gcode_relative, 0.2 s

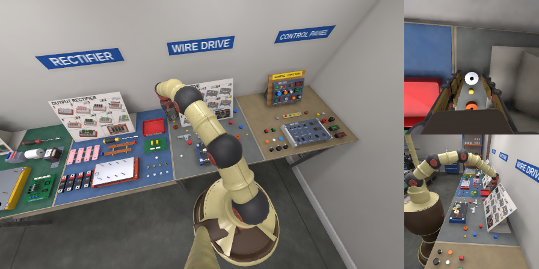R 755 250 874, 1 -7 -100, 8 -99 8, 50. Base. Camera 47 180 1729, 49 -12 -86, -23 -97 0

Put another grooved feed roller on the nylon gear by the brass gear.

G91 G1 X0.0 Y0.0 Z0.0 A0.0 B0.1 C-0.2 S25.2
